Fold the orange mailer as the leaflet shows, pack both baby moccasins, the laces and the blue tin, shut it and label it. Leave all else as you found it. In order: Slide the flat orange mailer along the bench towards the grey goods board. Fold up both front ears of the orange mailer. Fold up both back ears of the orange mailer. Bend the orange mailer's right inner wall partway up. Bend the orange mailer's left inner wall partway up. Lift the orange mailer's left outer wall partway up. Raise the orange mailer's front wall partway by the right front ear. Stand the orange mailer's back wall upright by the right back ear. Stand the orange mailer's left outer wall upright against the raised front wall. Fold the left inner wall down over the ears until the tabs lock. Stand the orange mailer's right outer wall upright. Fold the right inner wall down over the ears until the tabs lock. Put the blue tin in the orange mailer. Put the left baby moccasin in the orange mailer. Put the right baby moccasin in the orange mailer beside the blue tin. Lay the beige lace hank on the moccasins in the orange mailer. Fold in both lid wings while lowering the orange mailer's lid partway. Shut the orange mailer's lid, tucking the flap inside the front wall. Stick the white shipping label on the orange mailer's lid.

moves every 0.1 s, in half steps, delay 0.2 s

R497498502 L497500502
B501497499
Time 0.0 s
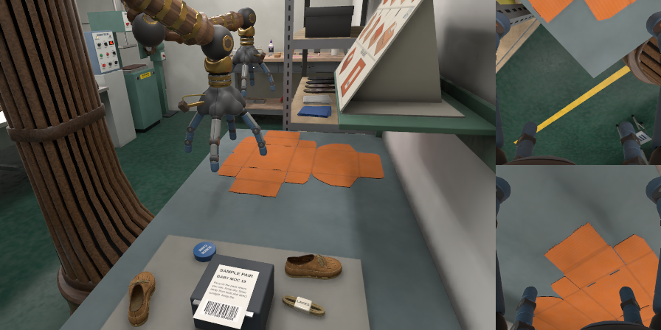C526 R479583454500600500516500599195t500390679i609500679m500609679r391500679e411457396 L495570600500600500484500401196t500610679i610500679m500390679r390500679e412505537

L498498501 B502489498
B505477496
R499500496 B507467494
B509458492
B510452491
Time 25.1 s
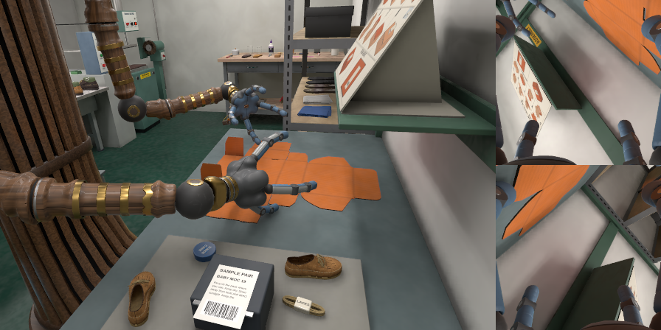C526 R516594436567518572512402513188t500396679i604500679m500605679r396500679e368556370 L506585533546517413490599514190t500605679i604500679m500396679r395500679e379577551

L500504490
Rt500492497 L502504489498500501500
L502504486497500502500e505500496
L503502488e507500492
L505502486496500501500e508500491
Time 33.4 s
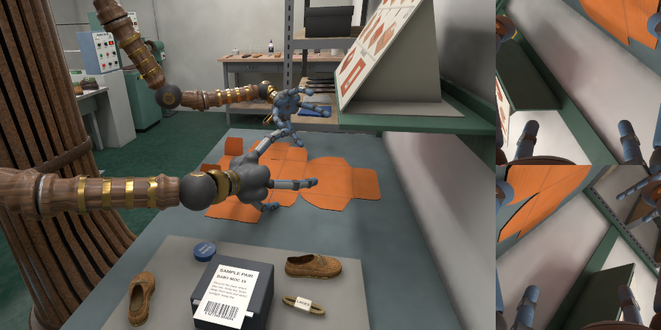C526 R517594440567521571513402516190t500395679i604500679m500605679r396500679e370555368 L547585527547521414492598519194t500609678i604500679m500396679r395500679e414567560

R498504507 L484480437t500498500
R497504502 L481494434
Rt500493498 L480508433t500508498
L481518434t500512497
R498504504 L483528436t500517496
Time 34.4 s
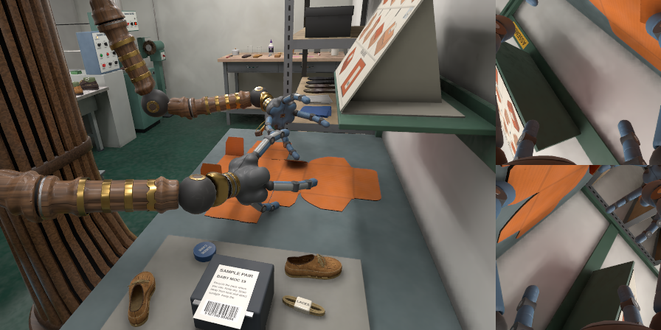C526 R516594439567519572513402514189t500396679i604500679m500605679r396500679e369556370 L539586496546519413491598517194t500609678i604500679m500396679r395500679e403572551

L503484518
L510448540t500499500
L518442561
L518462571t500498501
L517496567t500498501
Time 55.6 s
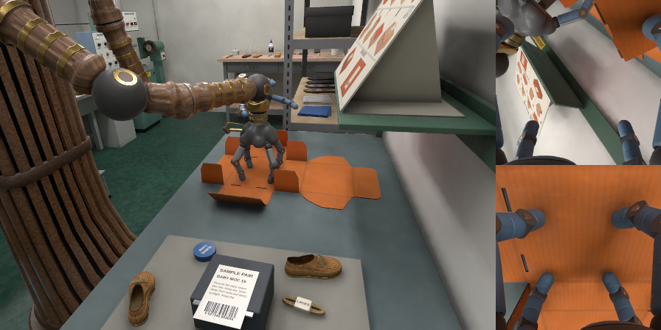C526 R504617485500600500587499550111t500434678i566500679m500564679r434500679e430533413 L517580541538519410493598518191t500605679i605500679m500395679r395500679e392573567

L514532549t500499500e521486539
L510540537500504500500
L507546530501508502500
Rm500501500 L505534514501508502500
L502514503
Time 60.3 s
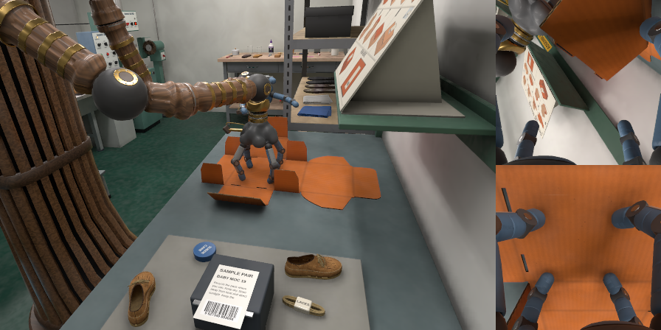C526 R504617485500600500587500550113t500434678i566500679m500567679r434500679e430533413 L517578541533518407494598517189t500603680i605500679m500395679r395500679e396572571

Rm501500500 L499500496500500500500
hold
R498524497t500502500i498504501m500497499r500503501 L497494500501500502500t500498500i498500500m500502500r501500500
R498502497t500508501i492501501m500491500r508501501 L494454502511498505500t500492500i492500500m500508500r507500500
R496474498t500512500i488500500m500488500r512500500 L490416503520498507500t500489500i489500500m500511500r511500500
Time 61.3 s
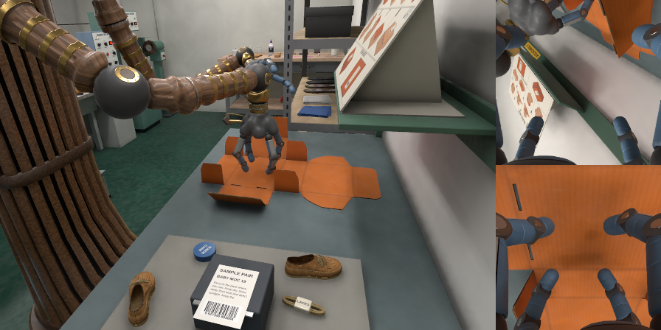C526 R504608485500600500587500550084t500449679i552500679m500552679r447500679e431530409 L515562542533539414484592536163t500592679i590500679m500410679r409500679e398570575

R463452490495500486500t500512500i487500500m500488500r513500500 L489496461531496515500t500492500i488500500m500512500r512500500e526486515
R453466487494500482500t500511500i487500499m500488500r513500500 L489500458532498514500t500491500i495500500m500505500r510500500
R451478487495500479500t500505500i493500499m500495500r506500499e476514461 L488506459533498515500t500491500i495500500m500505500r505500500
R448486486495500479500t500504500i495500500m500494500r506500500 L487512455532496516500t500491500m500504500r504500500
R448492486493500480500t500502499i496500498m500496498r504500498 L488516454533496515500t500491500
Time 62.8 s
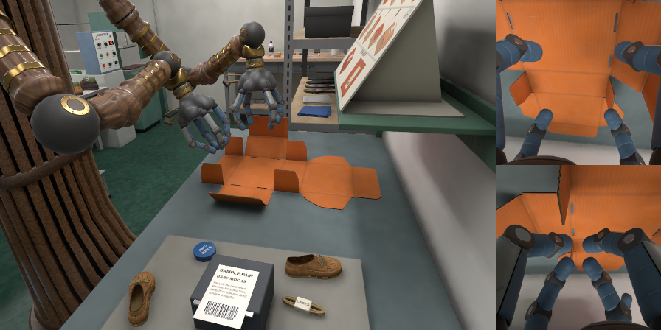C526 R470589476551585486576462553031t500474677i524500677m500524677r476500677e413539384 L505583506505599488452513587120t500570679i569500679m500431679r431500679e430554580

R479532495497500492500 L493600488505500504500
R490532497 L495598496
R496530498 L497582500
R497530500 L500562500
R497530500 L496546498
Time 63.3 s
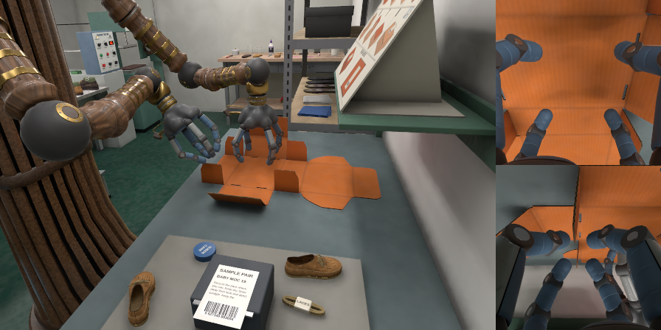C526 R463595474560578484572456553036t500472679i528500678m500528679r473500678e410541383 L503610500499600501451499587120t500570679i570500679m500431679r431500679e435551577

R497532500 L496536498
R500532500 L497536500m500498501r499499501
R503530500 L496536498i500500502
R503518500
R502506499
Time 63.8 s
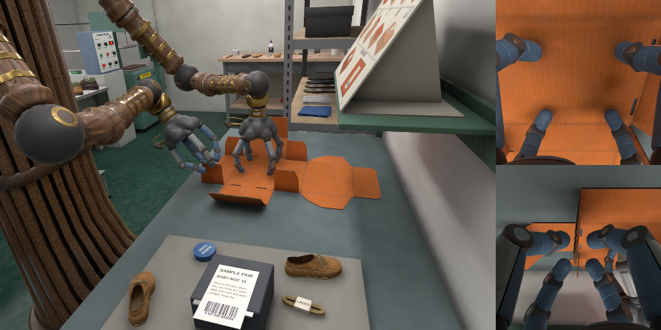C526 R463604474560578484572456553036t500472679i528500678m500528679r473500678e407543383 L504618500500600500451500587119t500570678i570500677m500431678r431501678e433553576

L494536499i500500503m500497502r498499502
Li499499503r498498502
Lm499496502
hold
R503498500
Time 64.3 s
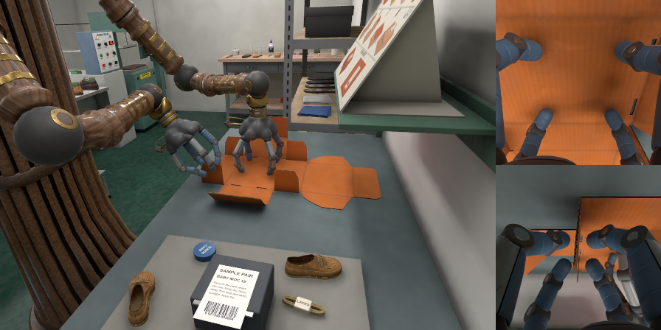C526 R463607474560579484572456553036t500472679i528500678m500528679r473500678e407544383 L504617500500600500450501587119t500570679i570500678m500432678r431501678e432553576

Lt500499501m499495501r497498502
R502498499
hold
Lm499494501
Lr497497502
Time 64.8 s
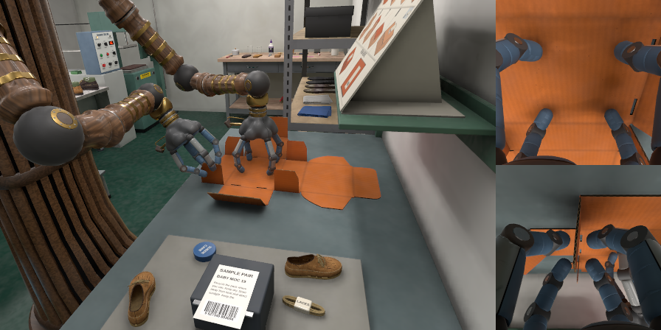C526 R463606474560579484572456553036t500472679i528500678m500528679r473500678e407544383 L504617500500600500451500587119t500570679i570500678m500432679r431501678e433553576

R501500502t500505500i496500500m500495500r504500500
R502498503 Lr496497502
Rt500505500i495500500m500495500r504500500 Lm499493501
R501500502t500505500i495500500m500494500r505500500 Li500499503
Rt500505500i495500500m500495500
Rt500505500i495500500m500494500r505500500
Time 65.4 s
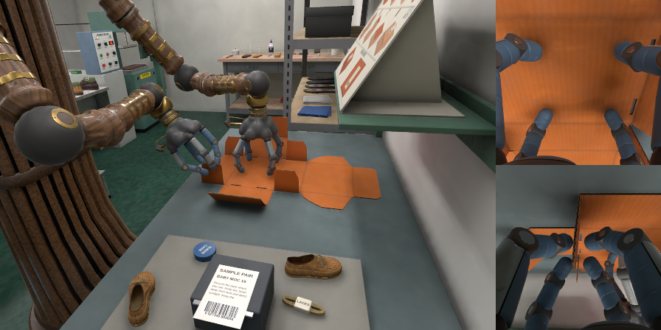C526 R463606474560579484572456553026t500477679i523500679m500523679r477500679e407544383 L504617500500600500451500587119t500569679i570500678m500431679r431500678e433553576

Rt500505500i495500500m500494500r505500500 Lm499493501
Rt500505500i495500500m500494500r505500500 Lt500500499i500500502r495497502
Rt500505500i495500500m500494499r505500500
Rt500505500i495500500m500493499r506500500
Rt500500499i494500500m500498499r506500500 Lr495497503
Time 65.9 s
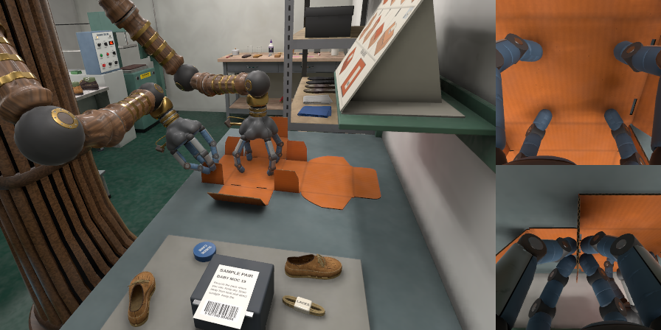C526 R463606474560579484572456553010t500485679i516500679m500515680r483500679e407544383 L504617500500600499450501587121t500569679i570500679m500429679r431500678e433553576

Rt500502499i498500499m500496498r503500499
Rt500511494i486500491m500485491r514500491 Li501499502
Rt500519489i475499482m500473482r525501482 Lm500497500
Rt500523484i468499476m499466475r531501476 Lm500498500r494496502
Rt500522485r530501478
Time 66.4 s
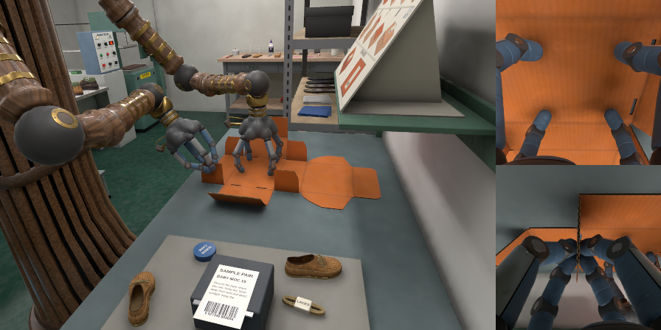C526 R464606474560579484572456553005t500488679i512501679m500512679r488499679e407544383 L504617500500600499450501587122t500569678i570500679m500428679r431501679e432554576

R503496500500500503500i470499478r529501479 Lm500499500
R507490500502500509500
R515484497505500516500e508488491 Lm500501500r493496502
R521482495507500527500e510484490
R525482494509500533500e510486493
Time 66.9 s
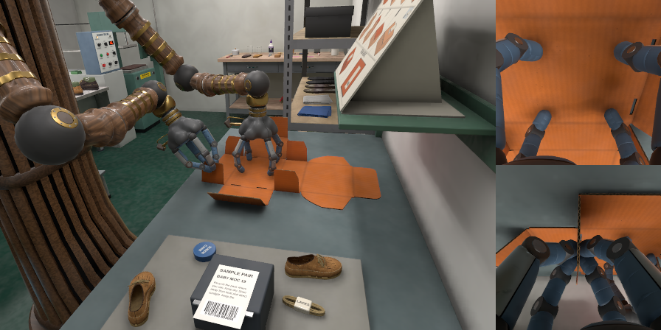C526 R465606474556582484574459553003t500489678i511501678m501511679r489499678e407544383 L504617500500600500450501587122t500569678i570500679m500427679r431500679e432554576

R527484493509500533500 Li501498502m500502500
R530484493509500533500i470498478r528502479
R531488492509500533500 Lm500503500
R531484492509500533500 Lr492495501
R531488492509502533500 Lm500504500
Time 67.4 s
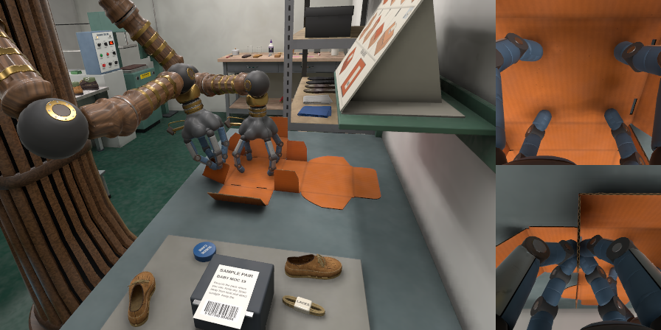C526 R471603472528596492584480551002t500489678i512500678m501511678r489499678e410540382 L504617500500600500450501587122t500569678i570501679m500428679r431501679e432553576

R533494491509500533500i470500477m499468476r529501478
R533496491509500533500 Li502498502m501504500r492495502
R533502491508500534500e535478524 Lm501505500
R533506491509500536500e539476529
R531512492509502528500e531482529 Lm501505500
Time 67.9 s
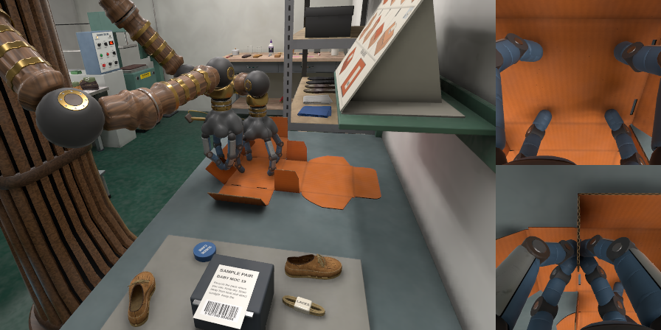C526 R477603471495600501586504550002t500489678i511500678m501511678r489499677e417537387 L504617500500600499450501587121t500569678i569500678m500428679r430500678e432554576

R533516491e521488522 Lr492495502
R532524489e512494513 Li502498503
R530532490498500494500e505500511
R528538491497500492500e503504510 Li503498503m500504500
R524544492496500491500i471498479e499508508 L497538500
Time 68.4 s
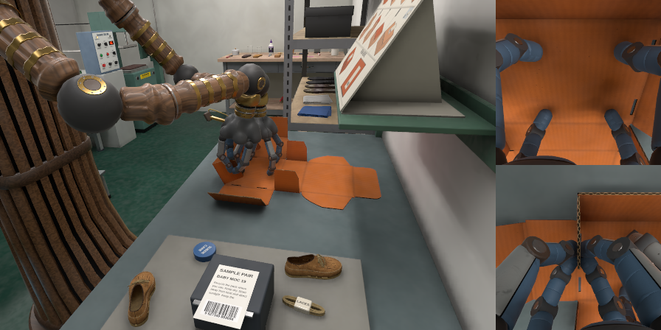C526 R484606469479597506585515550002t500489678i511501677m501511678r490499677e424532393 L504617500500600499450501587120t500569678i569500678m500430679r430500678e432554576

R510526497496502491500e494508499 Lr493496503
R491490502497502490500e488506484
R472466506495500484500e480506470 Lm500499501
R460460510493500478500e473510463 Li504499503r494498503
R464472509493500480500t500511494i484499491m499483490r515501491e479508471 Lm500498501
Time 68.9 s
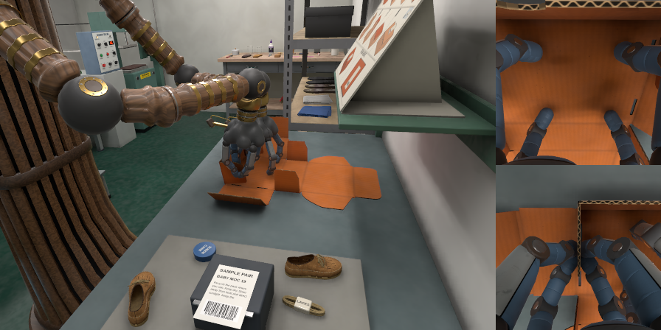C526 R487608468486599504586510550002t500489678i511501677m502510678r490498677e424533393 L504617500500600500450500587116t500569678i569499679m500434679r429498679e433553576

R482486503t500501500i499500500m500500501r500501500 Lm500497500
Rt500500499i500500499m500501500r499500500 Lm500497500r495499502
Rt500499499i501500499m500501499r499500499 Li505501503m500496500r496500502
R502500499500502500500t500499498i501500498m500501498r499500499
Rt500499499i501500499m500502499r498500499 Li506501503r496501502
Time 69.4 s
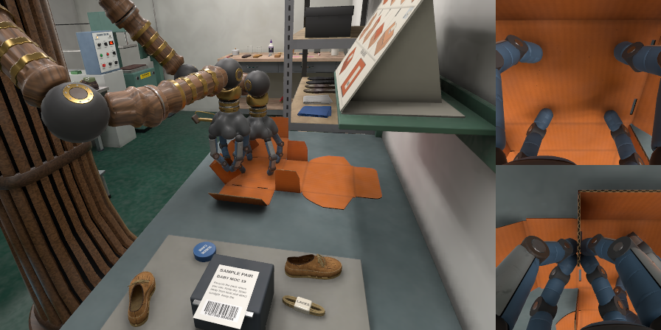C526 R481603470497600501587502550007t500486679i514501679m502513680r488498678e419535387 L504617500500600500450500587118t500569678i569499679m500432679r428498679e433553576

Rt500494500i504500500m499507500r495501501 Li506501502r497501501
Rt500493500i505500500r494501501
Rt500495501i504499501m499505501
Ri503499501r496501501 Li506501503r498501502
R494498502499500498500t500495501i507499501m499506500r493501501
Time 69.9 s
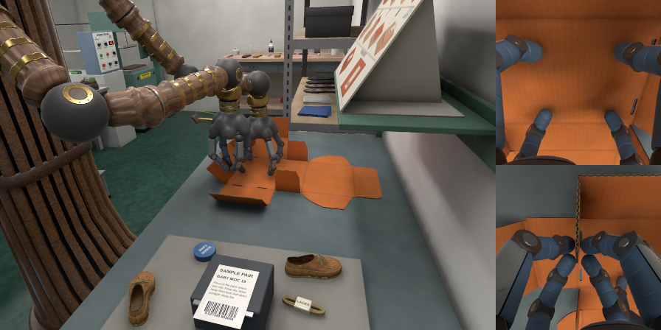C526 R481603469497600501587502549020t500480678i518501678m501519678r482499678e419535387 L504617500500600500451500587120t500569678i569499678m500430679r429499679e433553576

R484492505499500496500t500493500i508500501m499508500r492501501 Li506502503r498502502
R486480505498498494500 Li507502503
R506468501r496500500
R531464495500500500500 Lr499502502
R552466487 Lr499503502
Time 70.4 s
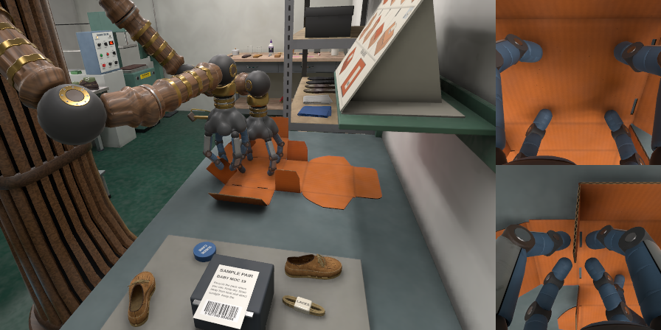C526 R479600470501600500587499550035t500472679i527500679m500527679r474500679e418535386 L504617500500600500451501587120t500569678i569499679m500430679r429499679e433553576

R569474482501500504500e537462510
R584486476501500504500e542458516 Li507503503m499499500r500503502
R593494474501500504500e541460525
R595496475502500503500e541460532 Lr500503502
R595496475501500502500 Li508503503
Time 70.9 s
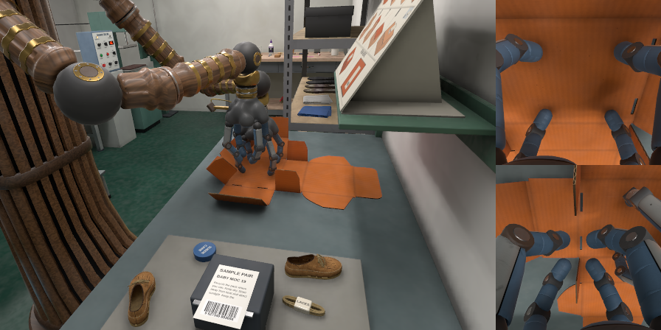C526 R497593465497600500587502550036t500472679i528500679m500528679r472500679e426527388 L504617500500600499451501587120t500569678i569500679m500430679r429499679e433553576

R594496473501500502500 Li508503502r500503502
R581506478501500502500 Lr501503502
R560522483
R536526488499500498500
R515514494 Lr500504502
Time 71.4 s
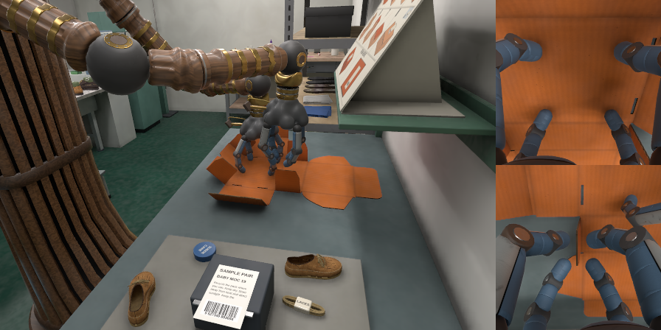C526 R521594458493600502587505550036t500472679i527500679m500528679r472500679e438516400 L505617500500600500451501587120t500569678i570500679m500430679r430499679e433553576

hold
Lr500504502
hold
Li507503503r501504502
hold
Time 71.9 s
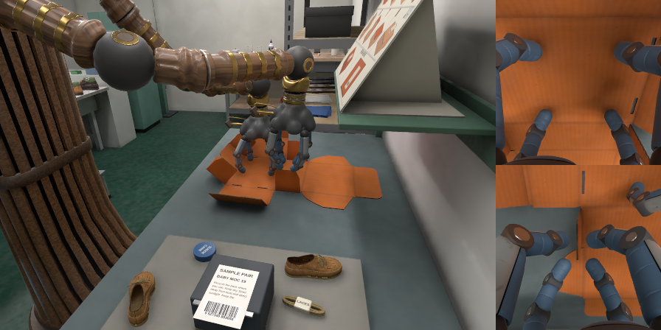C526 R524596457494600502587505550036t500472679i527500679m500528679r472500679e439515404 L505617500501600500451501587120t500569678i570500678m500430679r430499679e433553576

R498502501
hold
Lm500501500
Lr501505502
hold
R500504500
R503522500
R504538499
R503542500e503504520
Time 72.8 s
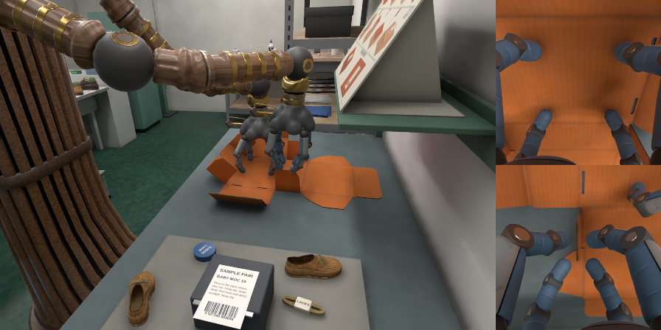C526 R524597457494600502587504550036t500472679i527500679m500528679r472500679e439515404 L505617500500600500451501587120t500569678i570500679m500430679r430500679e433553576

R501536502t500503500i496500500m500497500r503500500
R501522502t500505500i494500500m500495500r505500500 Lr502505502
R499506506t500505500i494500499m500495500 Li506503503
Rt500505500i495500499m500495500r505500500
Rt500502499i496500498m500497498r503500498
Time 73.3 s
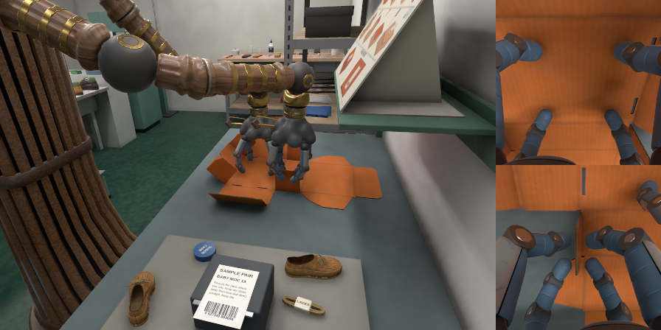C526 R525606457494600502587505550031t500475679i525500680m500526679r474500679e439517408 L505617500500600500451501587120t500569678i570500679m500430679r430500679e433553576

Rt500508496i487500494m500487494r512500494
Rt500504500i496500500m500495500r504500500
Ri499500502m500499502r501500502
Rt500500502i506500503m500501503r494500503
Rt500503501m500497501r495500501
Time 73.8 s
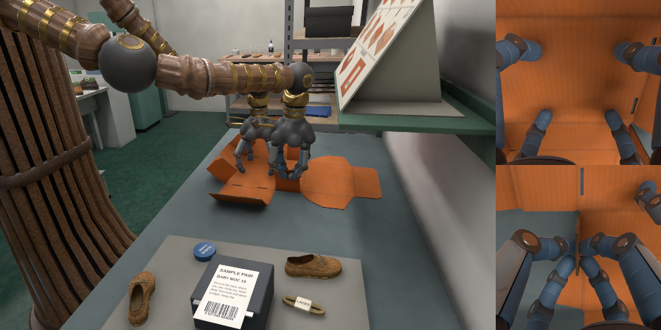C526 R525606457494600502587504550012t500483677i514500676m500515676r484500676e439517408 L505617500500600499451501587120t500569678i570500679m500430679r430500679e433553576

Rt500504500m500495500
Rt500505500m500494500
Rt500501500m500497500
Rt500508495i488500494m500487492r512500494
Rt500516489i476500486m499476483r524500486 Lr503506502
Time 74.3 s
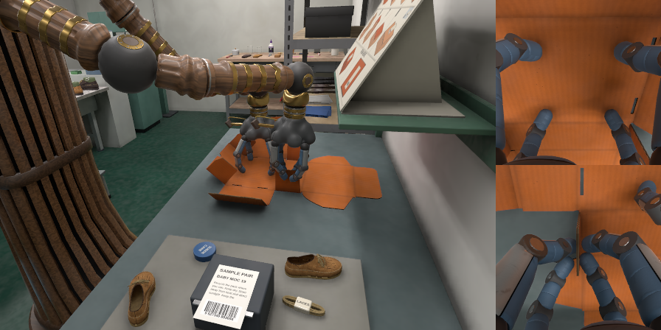C526 R525606457494600502587504550009t500486679i520500679m500514680r478500679e439517408 L505617500500600499451501587120t500569678i570500679m500430679r430500679e433553576

Rt500522485i470500479m499469476r530500480
R498496501i475500482r521501486 Lr503506501
R492490503i476500483r519501487
R487486502498500497500m498472479
R481484504497500490500r518502488
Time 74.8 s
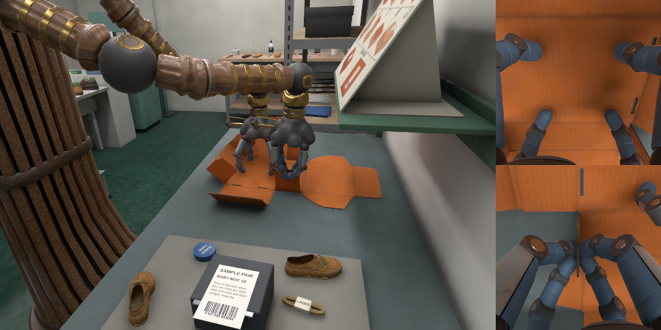C526 R525606458494600502586505550002t500488677i512500675m501510677r489499674e439517408 L505617500500600499451501587120t500569678i570500679m500430679r430500679e433553576

R476484505497500482500 Li506503503
R472486506494500475500 Lr503505502
R470488507490500470500
R469490508492500469500e467524455
R467494509492500469500e468522459 Li505502502
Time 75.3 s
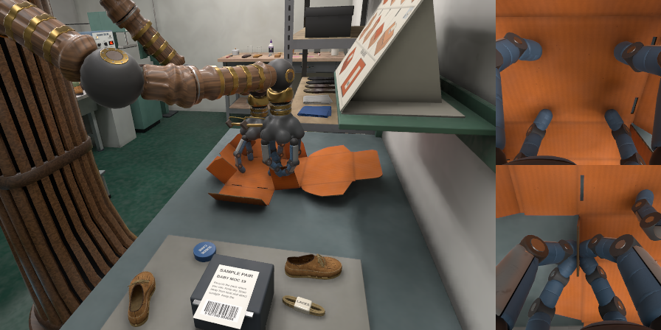C526 R520604459508600498586494550002t500488677i512500675m501510677r489499673e433523397 L505617500500600499451501587119t500569678i571500679m500430679r430500678e433553576

R467498509492500469500
R468502511492500469500t501520487i476498483 Li504502502
R468508511492500469500
R470512510493500473500 Li504501502
R470516510494500482500
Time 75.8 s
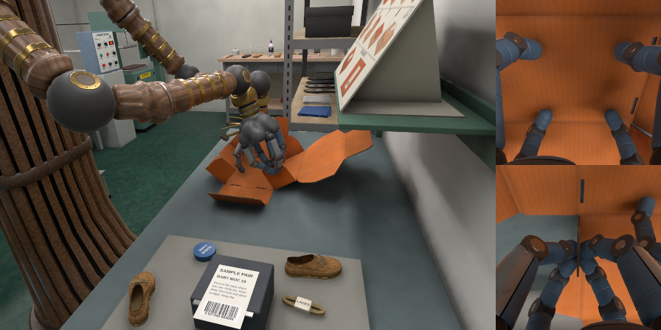C526 R514603460539591490581471552002t500489677i511501675m501510677r489499673e422530386 L505617500500600499451501587119t500569678i571501679m500430679r431500678e433553576

R473520510e488514501 Li503501502
R470526510500500507500t501519487i476497483r517503489e497508502 Li503501503r502505503
R470532510504500519500e500506507 Lm501500500
R472538509506502525500e501506512
R475544506506502528500t501518487i476496482r515504491 Li503501503
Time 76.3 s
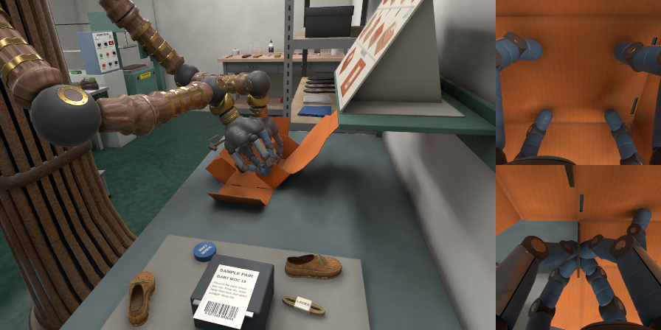C526 R508604462552584487575462553002t500489677i511501675m501510677r489499673e417535384 L504617500500600499451501587119t500569678i571501678m499430679r430500679e433553576

R478550507506500528500t501518487
R487542502505500524500t501518487i475496482 Lr503506501
R496528498t501518487
R500518497t502518488m497473481 Li504500502
R502514499501500504500t502519488r514505492
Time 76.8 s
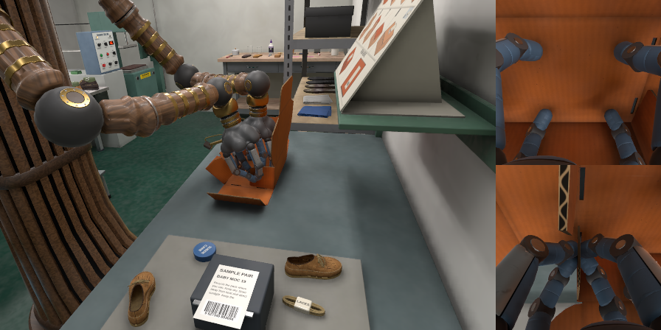C526 R500612464534593491582475551001t500489677i512500675m502510676r490499673e417536386 L504617500501600500451501587119t500569678i570500679m500430679r430500679e433553576

Rt502519488
Rt502519488
Rt502519487i474496481r514506491 L491518502i503500503e497502502
Rt502519487 L491480502
Rt502519487r514506492 L494438502t500506500i510501502m500494500r497506501
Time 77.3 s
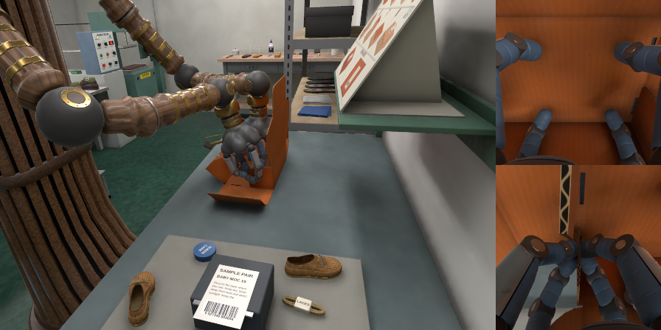C526 R500612465533594492582476551001t500489677i512500675m502510676r490498673e417537386 L504617500500600500451501587119t500569678i571500678m500430679r430500679e433553576

Ri476500484m498472480r520502487 L496402501t500512500i511500499m500489500r488498499
L489392508t500516501i513500498m500484500r483495499e526470518
L481394519t500517501i514500498m500483500r481495499e535452544
L474400532498500501500t500515500i514500499m500484500r483497499e541430569
L469406542t500510499r489499499e540418585
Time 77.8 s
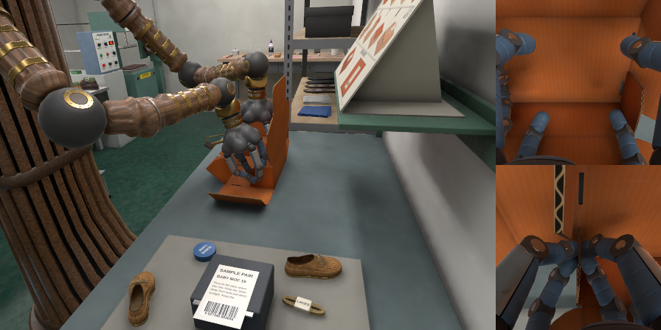C526 R500612465533594492582476551001t500489677i512501675m502510676r490498673e417537386 L503600501501600500451500587141t500581679i582500680m500420679r421503680e436550579

L468416558497498500500e525412598
L471430576494498499500e503410612
L477450591489496498500t500499500e474418621
L483472602485494496500t500499500e437454611
L488488608484492495500e407492593
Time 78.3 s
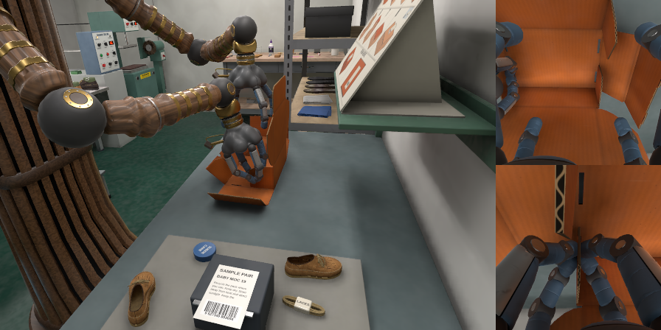C526 R500612465533594492582476551001t500489677i512501675m502510676r490498673e417536386 L496576515503600498450503586172t500596679i596500679m500405679r405500679e442529604

L490494609484492495500
L489496607485492493500
L491498606485492493500
L493502605484492492500
L493506605486492491500e390510533
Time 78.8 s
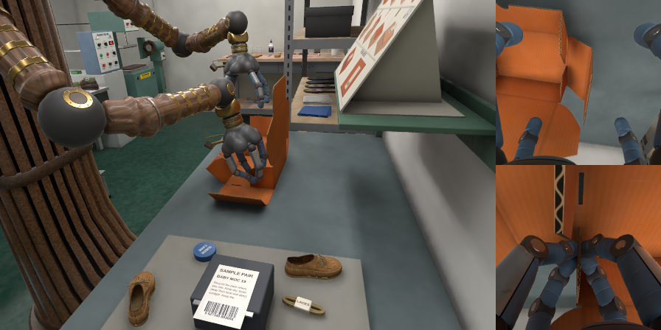C526 R500612465533594492582476551001t500489677i512501675m502510676r490498673e417537386 L493572544510598483445519581171t500595679i596500679m500405679r405500679e417525630

Ri476499483r519502487 L492528590487494492500
L491564562491496494500
R499510496 L491590529496496498500
R500506497500502503500 L494600502
R500502497500504503500 L495602486
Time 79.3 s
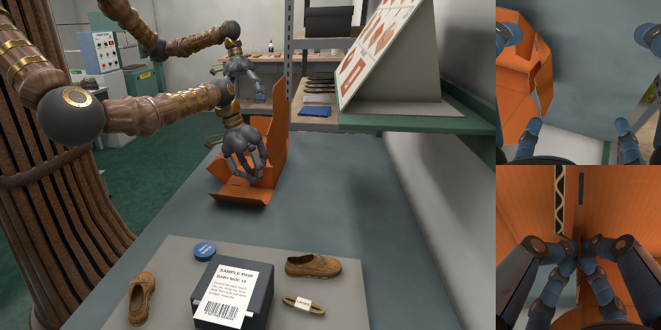C526 R500612465533594492582476551001t500489677i512501675m502510676r490498673e417536386 L492579568518594471442534574171t500595679i596500679m500405679r405500679e388531636

R500500497500504503500 L494602482
R499500498501504502500 L493578488
L495534494
hold
hold
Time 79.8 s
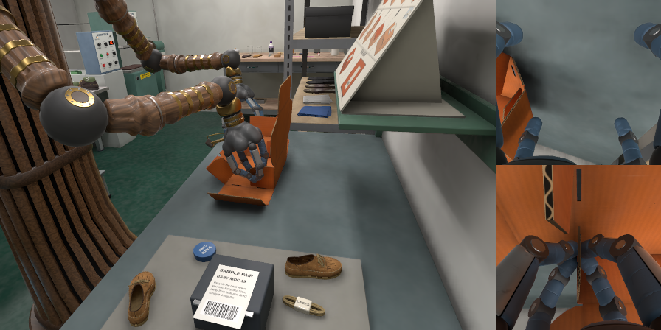C526 R501611465532594491584476549001t500489677i512501675m502510677r490499673e417536387 L491606567518594470441534573171t500595679i596500679m500405679r405500679e382542629

L497498500
L497500500499500498500
L498500497
R496504498498500501500 L495502486
L493506478
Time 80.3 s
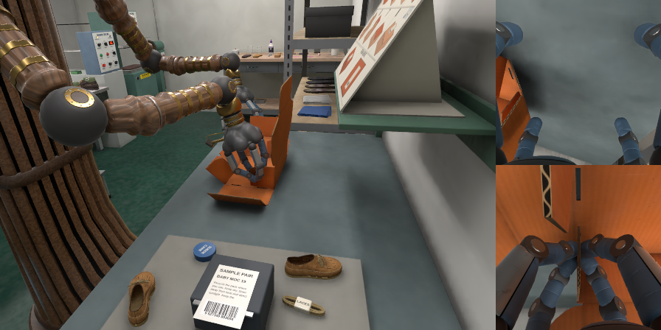C526 R501611465532594491584476549001t500489677i512501675m502510677r490499673e417536387 L491607567519594470441535573171t500595679i596500679m500405679r405500679e381542628

L493508473
L491506474502498499500t500502500i502500499m500498499r498500500e509502498
L489502478506494491500e497492510
L487496479508490484500t500503500i502500500m500497500r497500500e487484517
L483492480510488483500t500503500i503500500m500496500r497500500e484482519
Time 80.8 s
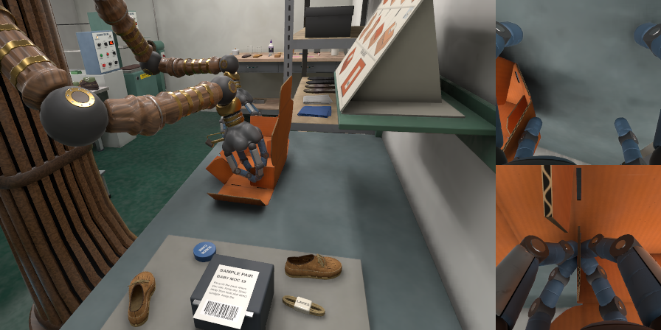C526 R501611465532594491584476549001t500489677i512501675m502510677r490499673e417536387 L489609562519594471441535573172t500596679i596500679m500404679r404500679e381543627

L482494479511486482500t500501500i501500500r499500500e486486515
L483494477510482483500t500503500i503500500m500496500r497500500e493492508
L482494476508480487500t500501500i502500500r498500500e498498501
R499510498500502500500 L481496474506476491500t500503500i503500500m500495500r497500500e506504495
R498514501499506498500 L482498476506476491500e511506492
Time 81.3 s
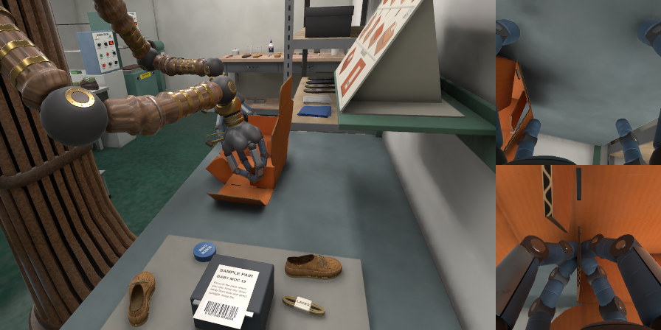C526 R501611465532594491584476549001t500489677i512501675m502510677r490499673e417537387 L486608557537591483437538568181t500600678i599500679m500400679r401500679e377540631

R501512504498516497500 L488498484504486495500e511506495
R503510510496526495500 Lm501499500e508502497
R505510514498530497500 Lm501501500
R508508514498532497500 Lm501502500
R507508512498532497500
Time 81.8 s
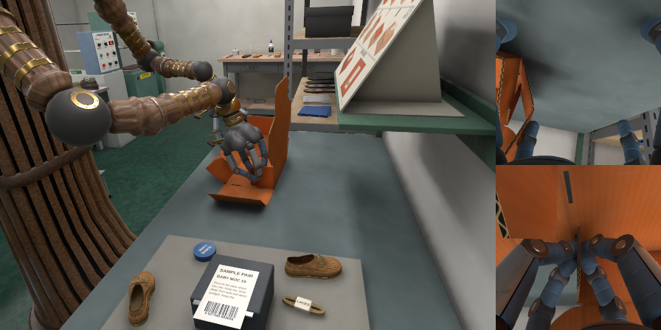C526 R501612466534593486588474539001t500489677i512501675m502510677r490499673e418538391 L483607553545589493430540559188t500603678i602500679m499395679r397500679e377541630

R508508511498532497500t500518488i476498483m498471479r519503487e518502549 Lm501502500
R508508511498532497500e521498549
R508508511498532497500
R505514506496524498500
R500520503496516498500
